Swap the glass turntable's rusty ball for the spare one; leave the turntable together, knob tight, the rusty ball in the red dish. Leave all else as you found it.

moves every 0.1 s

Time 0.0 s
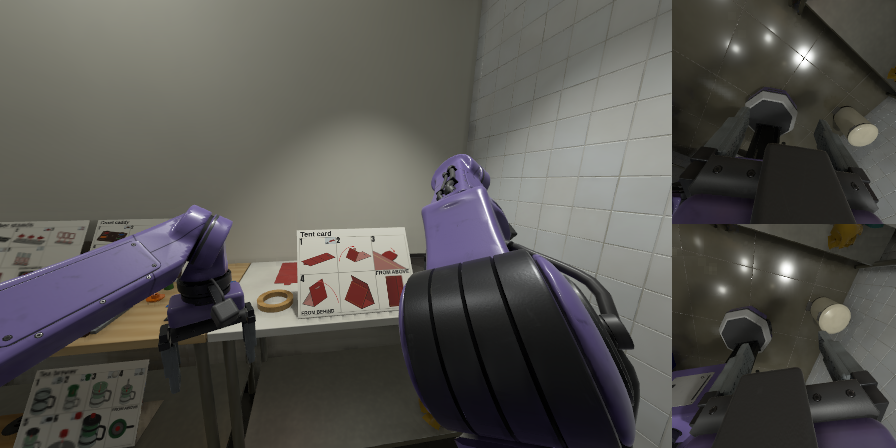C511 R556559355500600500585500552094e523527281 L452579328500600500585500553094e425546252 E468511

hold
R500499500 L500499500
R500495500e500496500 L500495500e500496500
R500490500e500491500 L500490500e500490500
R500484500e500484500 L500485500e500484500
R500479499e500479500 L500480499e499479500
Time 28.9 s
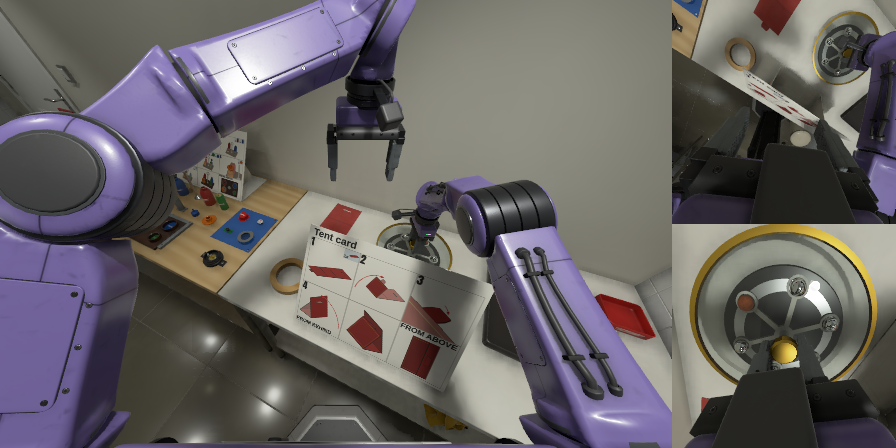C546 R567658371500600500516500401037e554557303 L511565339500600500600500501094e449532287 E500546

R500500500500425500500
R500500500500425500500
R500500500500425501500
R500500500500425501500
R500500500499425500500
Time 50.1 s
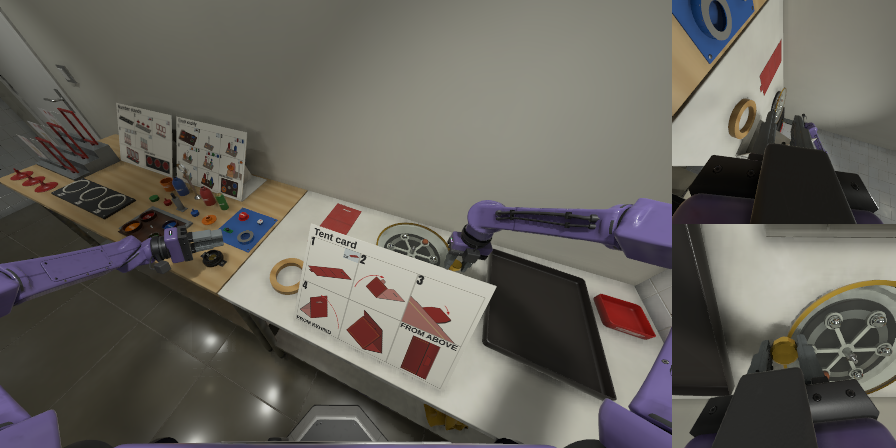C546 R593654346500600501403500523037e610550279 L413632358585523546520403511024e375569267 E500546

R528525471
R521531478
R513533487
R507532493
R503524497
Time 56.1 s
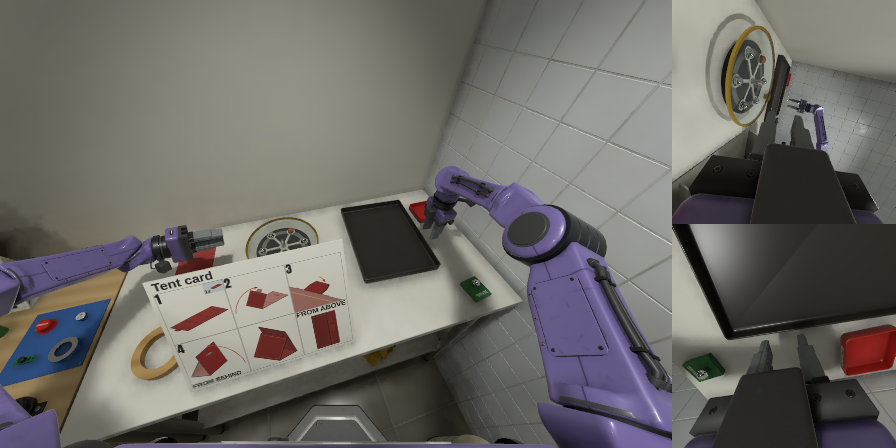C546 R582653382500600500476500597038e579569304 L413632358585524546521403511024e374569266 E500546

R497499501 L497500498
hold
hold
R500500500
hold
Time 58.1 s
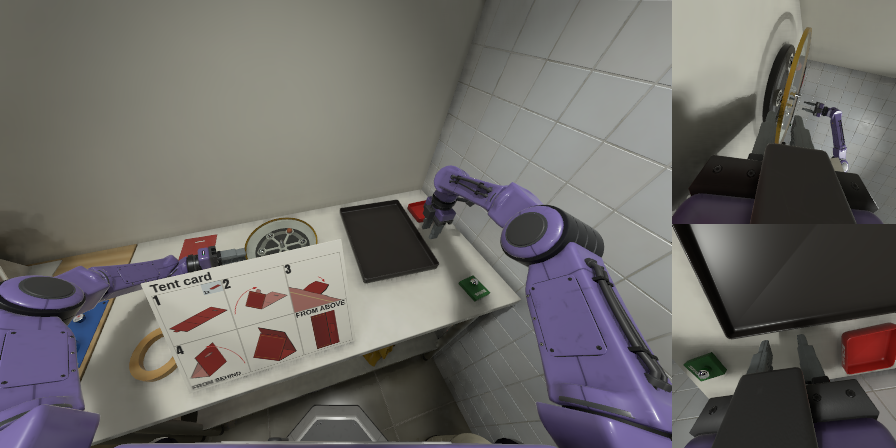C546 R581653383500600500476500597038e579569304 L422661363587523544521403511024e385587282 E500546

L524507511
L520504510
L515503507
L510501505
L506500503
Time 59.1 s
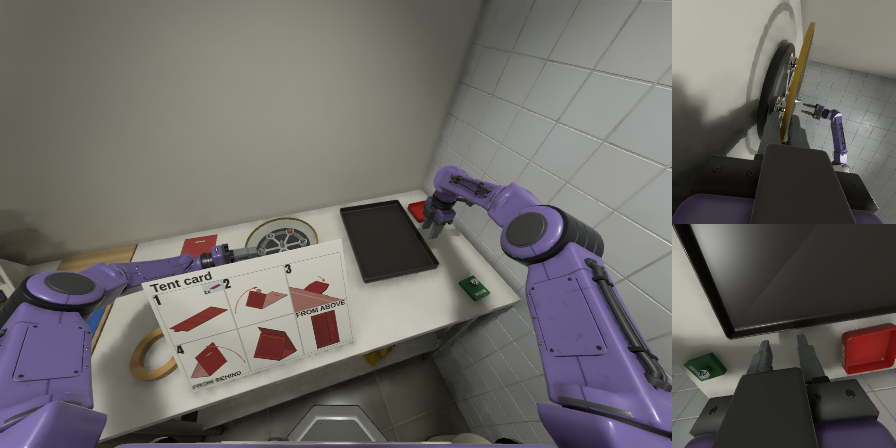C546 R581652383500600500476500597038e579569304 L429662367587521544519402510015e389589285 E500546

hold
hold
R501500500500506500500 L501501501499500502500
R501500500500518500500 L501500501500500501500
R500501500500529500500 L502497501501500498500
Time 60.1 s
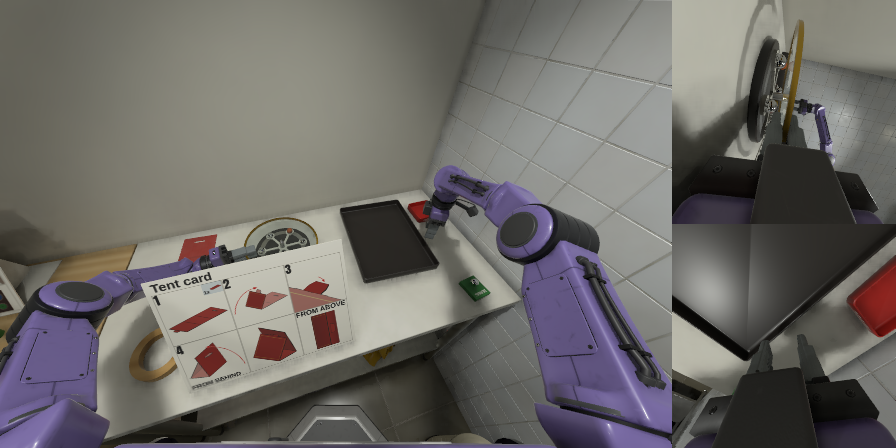C546 R582652383500600500538500593038e578569304 L429659366589505545504400503011e389595284 E500546

R501500499500538500500 L502477501506500490500
R500500499500538500500 L501470500506500490500
R500500499500538500500 L500464500505500491500
R500499499500538500500 L500457499504500492500
R500499499501535500500 L500455499
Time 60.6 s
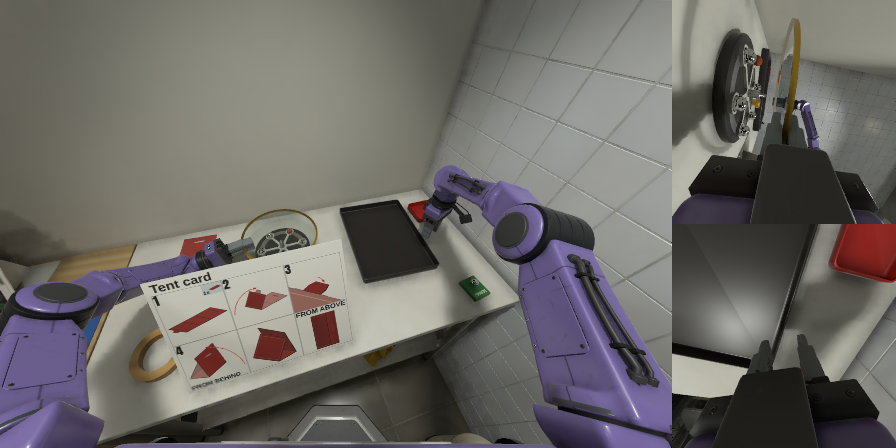C546 R581653383500600500580500560038e576568304 L429647367589495546496400498011e387592282 E500546

R501499499501530500500 L501454498
R500500498500521500500 L501458498
R501499499500512500500 L501466498
L501476498
L501486499
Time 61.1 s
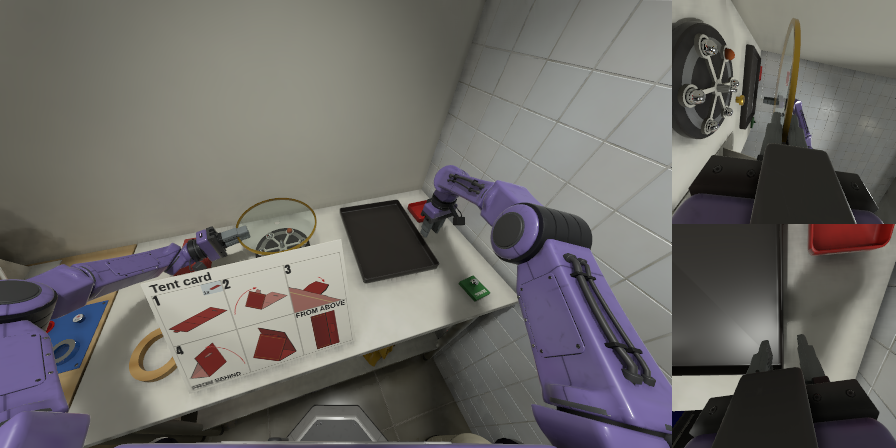C546 R581653383500600500592500540038e575568304 L429634367589495545495400498011e381583277 E500546

hold
L501496499502500497500
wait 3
L500497498502500496500
R500499498
R501499498
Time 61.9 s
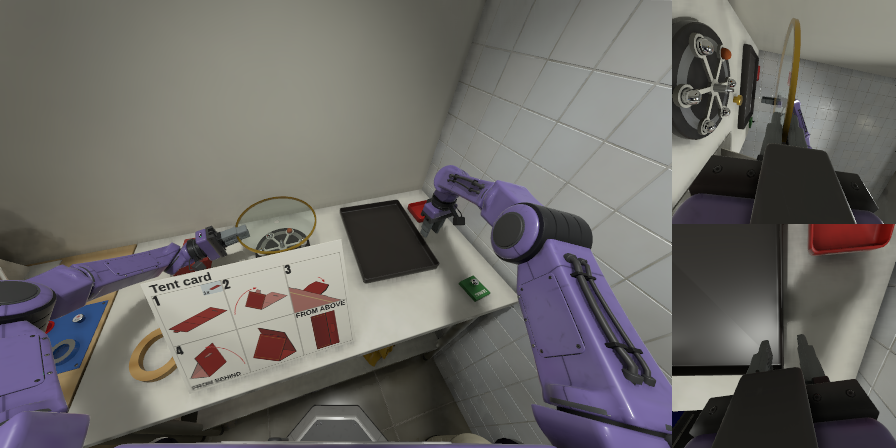C546 R581653382500600500592500540038e575568304 L429634366589493545494400497011e381583277 E500546

L501496499
R501499498 L501496499
L501496499502500497500
hold
hold
hold
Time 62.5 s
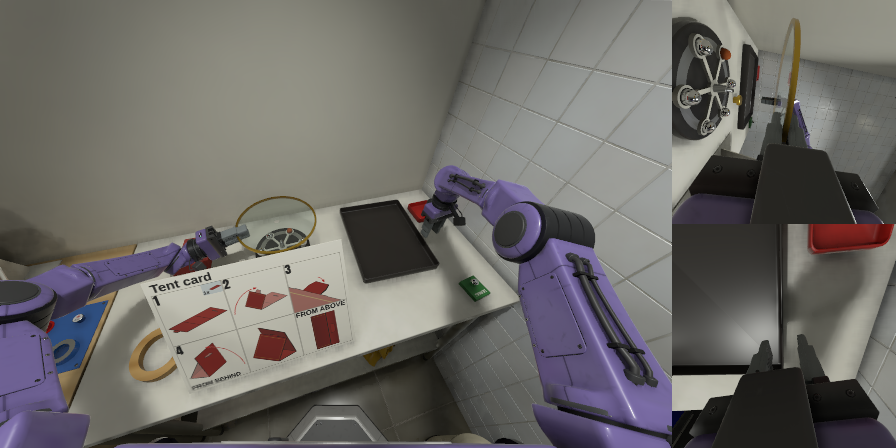C546 R582653382500600500592500540038e575567304 L429634367589493545494400497011e381583277 E500546

B500500506
B500500517
B500500531
R497499499 L498497498 B500500544
R497498500 B500500555
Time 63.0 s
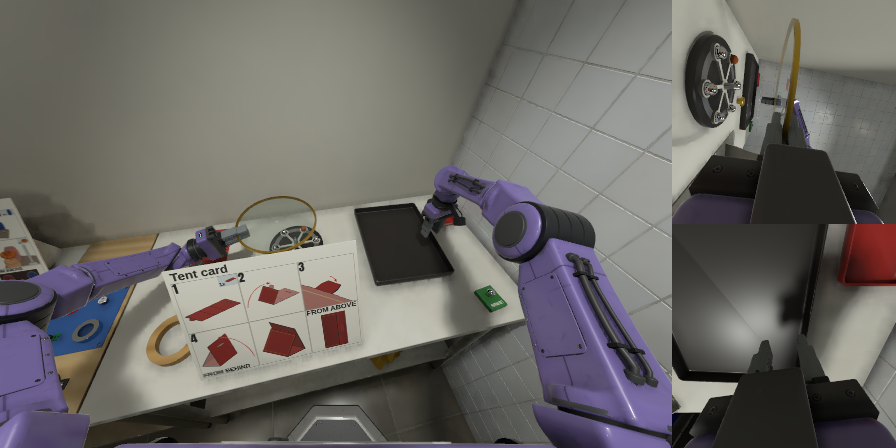C546 R581653382500600500592500540038e576567302 L429634367589493545494400497011e382583280 E500546

R497499500 L497497497 B500500564
L499497497502500496500 B500500571
R499499499 B500500577
L500496498 B500500580
B500500581
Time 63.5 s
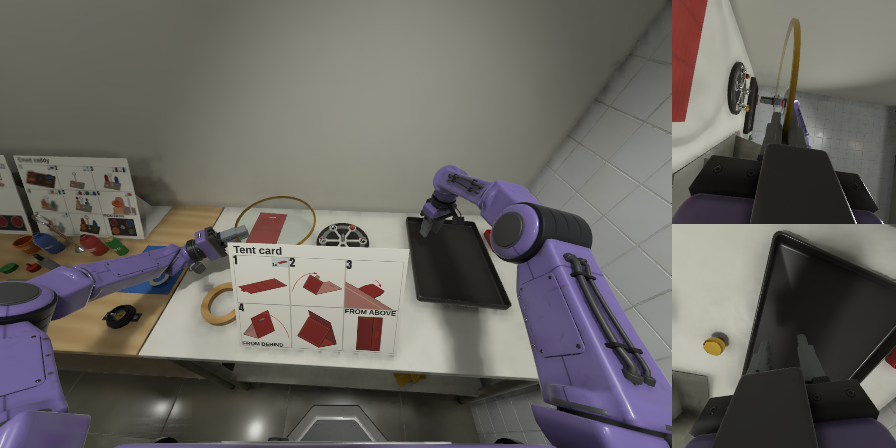C546 R581653382500600500592500540038e577568302 L429634366589492545493400496011e383584280 E500546

B500500580
B500500577
B500500572
L502496498501500496500 B500500565
B500500555
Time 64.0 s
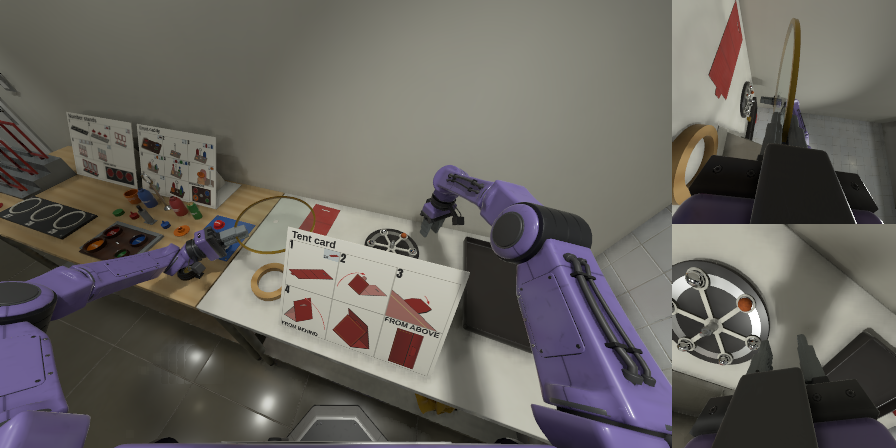C546 R581652382501600500592500540038e576568302 L429634366589492545492400497011e383584279 E500546

L503497499 B500500544
R502500498 B500500532
R503500498 B500500520
L503496499
R503500498 L504496499
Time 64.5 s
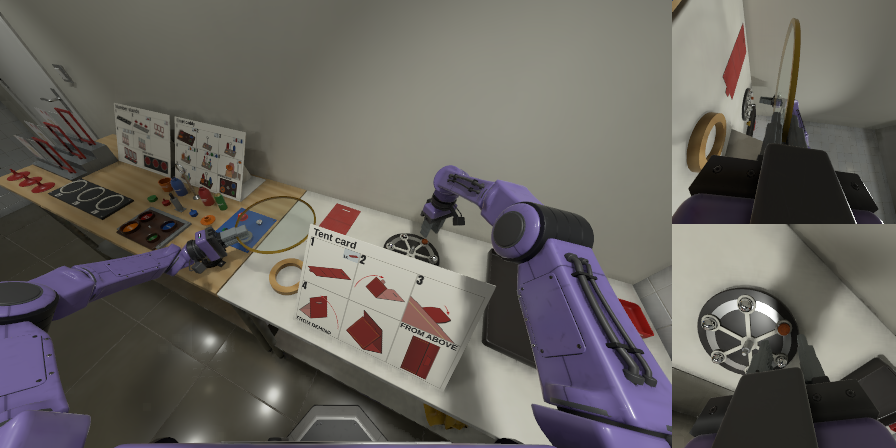C546 R581652382501600500592500540038e575567304 L429634367589491545492400497011e382584277 E500546

hold
R502499499 L502496499
hold
L500496499502500497500
hold
hold
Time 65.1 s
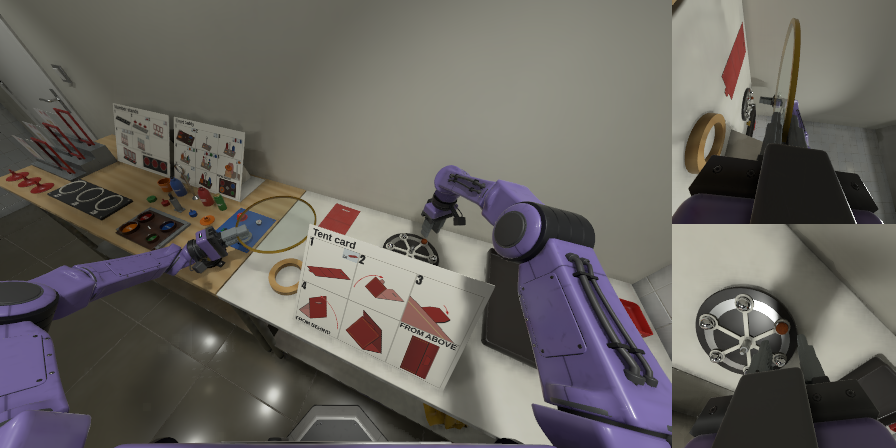C546 R582652382500600500592500540038e575567304 L429634367589491545492400497011e382584277 E500546

R500504499502500500500 L501498499
R499510499503500500500
R498519500505500499500
R497527501506500499500
R498530501
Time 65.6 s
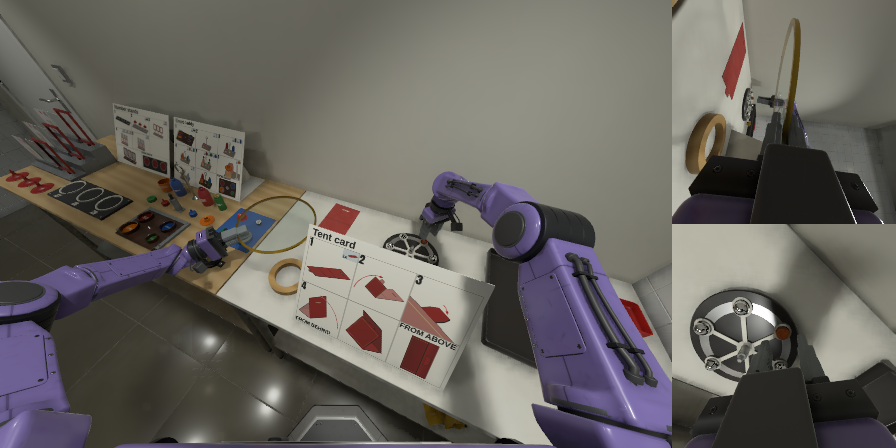C546 R581658383501600504592497540038e575567304 L429634367589491545492400497011e382584278 E500546

R499528500503500500500
R500520500
R500513499
hold
hold
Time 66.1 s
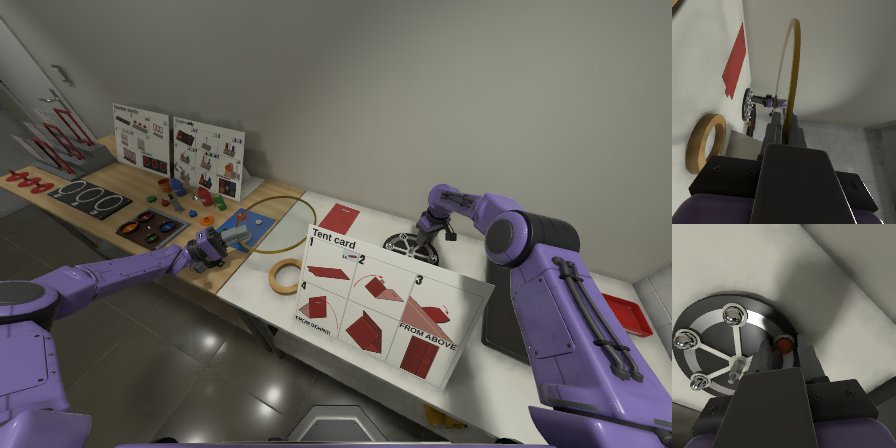C546 R581666383501600506592497540038e574572305 L429634367589491545492400497011e382584278 E500546

hold
R501500499501500500462
hold
hold
R501499500500500500500
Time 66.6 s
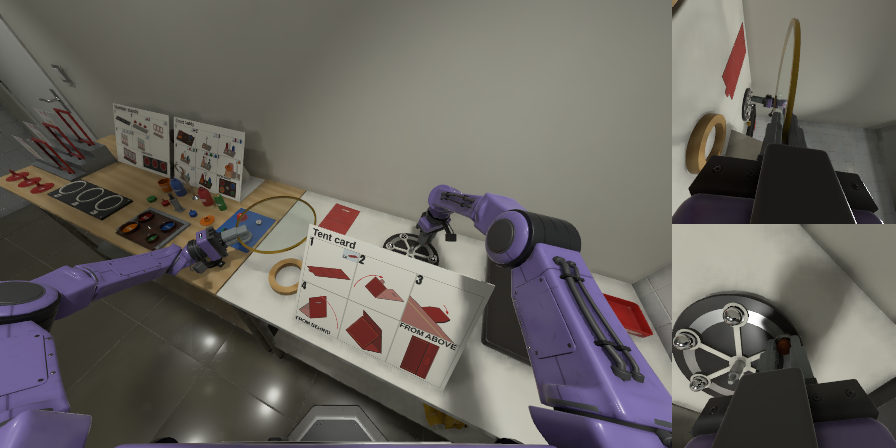C546 R581666383501600507592496540020e574572305 L429634367589491545492400497011e382584278 E500546

hold
hold
R500499499
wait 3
R500497499
R500493499
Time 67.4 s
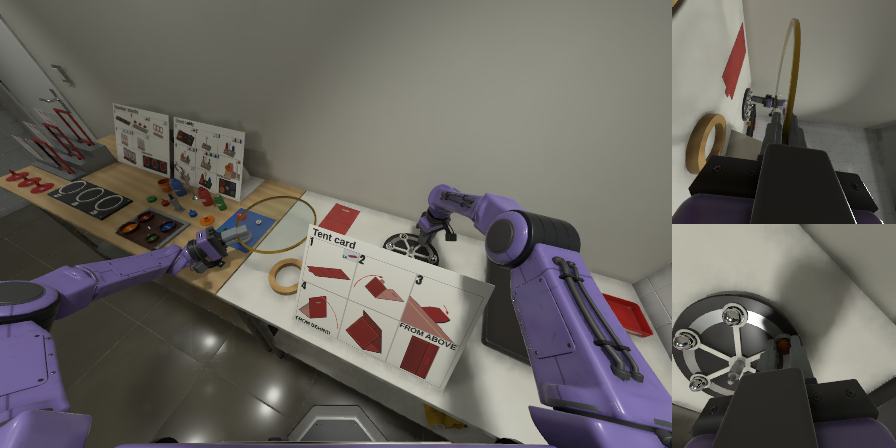C546 R581666383501600507592496540020e574572305 L429634367589491545492400497011e382584278 E500546

R501487498
R504481497500501500500
R513475491501504500500
R524472486502507499500
R539475477503512499500
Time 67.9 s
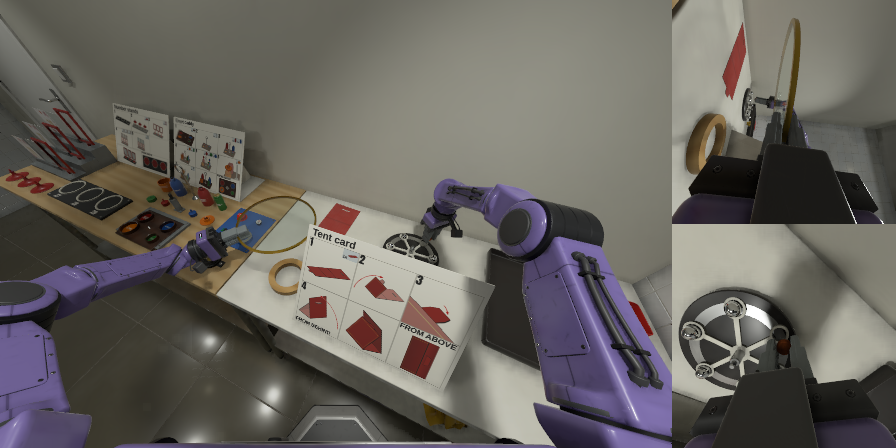C546 R584659381502600508593496537020e576564303 L429634367589491545492400497011e382584277 E500546

R551480470504515498500
R560487464505518498500
R564493462505519498500
R566497461505520498500
R566499461505520498500
